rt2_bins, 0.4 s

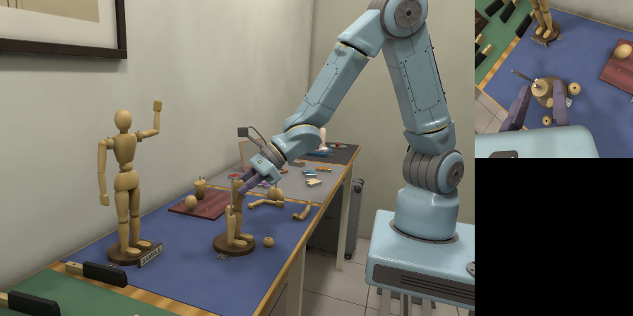R 482 289 966, 62 50 -61, 64 -77 2, 36. Base. Camera 159 1007 1223, 40 -88 -24, -91 -42 2

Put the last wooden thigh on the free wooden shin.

0 121 111 133 128 129 148 127 128 128 128
